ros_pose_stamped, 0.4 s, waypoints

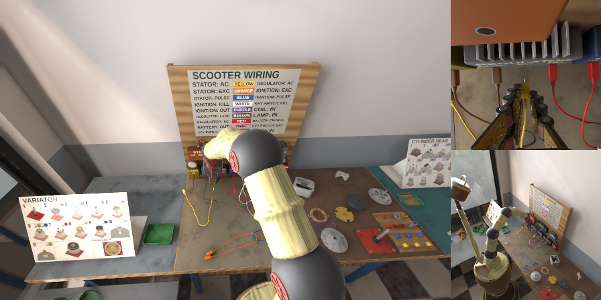R 691 56 95, 21 -6 -98, -23 -97 1, 11. Base. Camera 61 170 863, 73 -21 -65, -27 -96 0
pose: {position: {x: 0.6914, y: 0.0564, z: 0.0945}, orientation: {x: 0.987, y: -0.113, z: 0.110, w: 0.017}}
gripper: {position: 0.0112}
base: {forward: 0.0000, left: 0.0000, turn_left: 0.000}

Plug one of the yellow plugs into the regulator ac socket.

pose: {position: {x: 0.7046, y: 0.0534, z: 0.0931}, orientation: {x: 0.989, y: -0.099, z: 0.110, w: 0.013}}
gripper: {position: 0.0003}
base: {forward: 0.0000, left: 0.0001, turn_left: 0.001}
